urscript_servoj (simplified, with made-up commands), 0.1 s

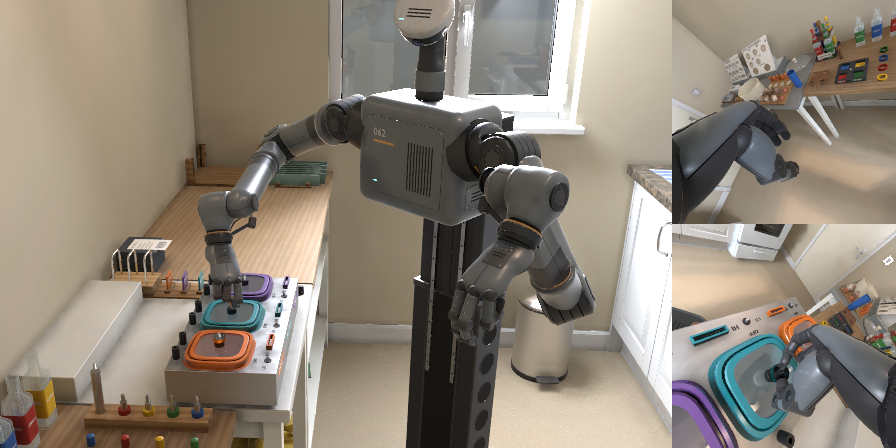R joints -10 68 -17 128 69 -57 -32, 405 -279 993, -1 -16 -99, 42 90 -15, 11, tips 17 27 108, 25 63 109, 6 45 65, -13 42 58. L joints 6 37 29 130 46 -107 7, 455 436 1239, 0 -1 -100, -100 -1 0, 36, tips 17 -20 124, 26 -73 124, 6 -73 124, -13 -40 67. Torso joints 842. Base. Camera 1254 956 1767, -65 -67 -36, -72 69 1
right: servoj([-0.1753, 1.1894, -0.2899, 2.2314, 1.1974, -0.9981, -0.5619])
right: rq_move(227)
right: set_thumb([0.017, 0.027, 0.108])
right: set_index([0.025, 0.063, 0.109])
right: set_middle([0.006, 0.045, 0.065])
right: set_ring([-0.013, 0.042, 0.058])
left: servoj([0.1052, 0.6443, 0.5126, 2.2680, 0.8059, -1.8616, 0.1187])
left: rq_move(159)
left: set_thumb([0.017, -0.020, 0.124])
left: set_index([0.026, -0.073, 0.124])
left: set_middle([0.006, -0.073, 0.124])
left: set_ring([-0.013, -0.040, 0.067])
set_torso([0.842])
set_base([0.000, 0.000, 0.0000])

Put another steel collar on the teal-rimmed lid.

right: servoj([-0.1714, 1.1734, -0.3149, 2.2134, 1.1772, -0.9862, -0.5700])
right: rq_move(255)
right: set_thumb([0.017, 0.030, 0.106])
right: set_index([0.025, 0.058, 0.107])
left: rq_move(158)
left: set_thumb([0.016, -0.021, 0.124])
left: set_middle([0.006, -0.074, 0.124])
set_base([0.000, 0.000, -0.0001])
